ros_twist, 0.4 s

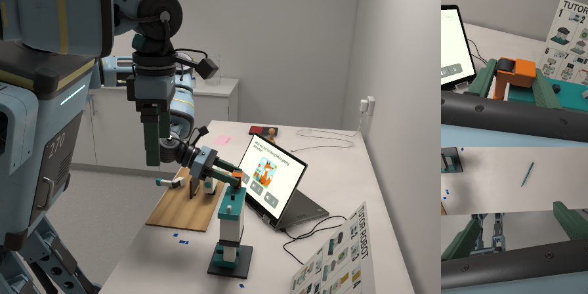R 409 -346 491, 0 0 -100, 0 -100 0, 110. L 550 53 233, 93 -16 -34, -17 -99 -1, 53. Base. Camera 519 -991 757, -1 92 -39, 100 2 1

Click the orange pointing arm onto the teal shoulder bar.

right_twist: {linear: {x: 0.000, y: 0.000, z: 0.000}, angular: {x: 0.00, y: 0.00, z: 0.00}}
right_gripper: {position: 0.110}
left_twist: {linear: {x: 0.001, y: 0.000, z: -0.023}, angular: {x: 0.00, y: 0.00, z: 0.00}}
left_gripper: {position: 0.043}
cmd_vel: {linear: {x: 0.000, y: 0.000}, angular: {z: 0.000}}
